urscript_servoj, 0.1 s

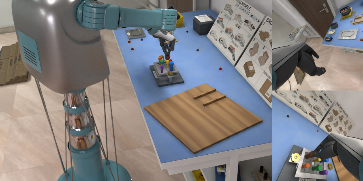R joints 78 22 -101 95 45 -97 127, 488 -144 108, 0 0 -100, 66 -75 0, 0, tips 14 41 125, 17 51 126, 6 44 68. L joints 72 101 -76 123 56 -62 64, 378 499 248, 0 0 -100, -87 -50 0, 26, tips 15 -18 124, 15 -75 125, 7 -43 74. Torso joints 424. Base. Camera -668 -1409 949, 51 69 -52, 77 -63 -8
servoj([1.3624, 0.3829, -1.7696, 1.6519, 0.7769, -1.6944, 2.2236]) # right
rq_move(255) # right
set_thumb([0.014, 0.041, 0.125]) # right
set_index([0.017, 0.051, 0.126]) # right
set_middle([0.006, 0.044, 0.068]) # right
servoj([1.2484, 1.7551, -1.3213, 2.1516, 0.9858, -1.0844, 1.1112]) # left
rq_move(185) # left
set_thumb([0.015, -0.018, 0.124]) # left
set_index([0.015, -0.075, 0.125]) # left
set_middle([0.007, -0.043, 0.074]) # left
set_torso([0.424])
set_base([0.000, 0.000, 0.0000])

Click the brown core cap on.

servoj([1.3494, 0.3785, -1.7751, 1.6356, 0.7659, -1.6806, 2.2231]) # right
set_thumb([0.016, 0.046, 0.124]) # right
set_index([0.018, 0.046, 0.125]) # right
set_middle([0.006, 0.044, 0.069]) # right
servoj([1.2478, 1.7505, -1.3211, 2.1489, 0.9848, -1.0864, 1.1118]) # left
